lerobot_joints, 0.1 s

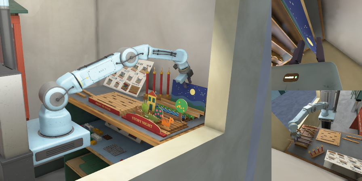R joints 11 63 -8 37 2 58 54, 848 -166 191, 53 -1 -85, 85 -1 53, 34. Torso joints 587. Camera -467 -1150 603, 64 71 -28, 75 -67 1
{"j1.pos": 11.2, "j2.pos": 62.8, "j3.pos": -8.1, "j4.pos": 36.9, "j5.pos": 2.4, "j6.pos": 58.2, "j7.pos": 54.4, "grip.pos": 48, "t1.pos": 586.8}

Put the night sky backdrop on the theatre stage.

{"j1.pos": 11.0, "j2.pos": 63.7, "j3.pos": -9.0, "j4.pos": 35.3, "j5.pos": 1.0, "j6.pos": 61.5, "j7.pos": 54.0, "grip.pos": 48, "t1.pos": 586.8}
